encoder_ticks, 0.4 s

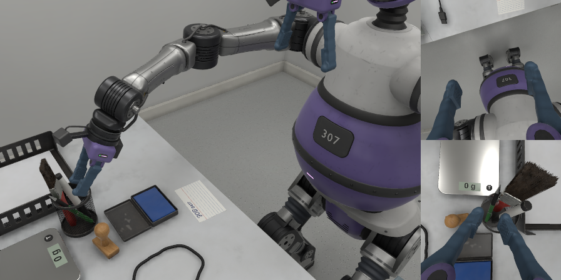R joints 95 9 -94 37 -106 69 -136, 773 -175 139, 50 -11 -86, -20 -98 0, 25. L joints 147 13 -106 82 -36 98 -115, 375 35 404, 0 0 -100, 0 -100 0, 100. Torso joints 145. Camera 910 467 697, -48 -64 -60, -80 59 1
3125,2145,981,2474,842,2831,503,25,3720,2196,842,2985,1644,3163,741,100,145

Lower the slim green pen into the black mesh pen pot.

3203,2259,983,2752,842,2936,645,65,3720,2196,842,2984,1644,3164,741,100,145
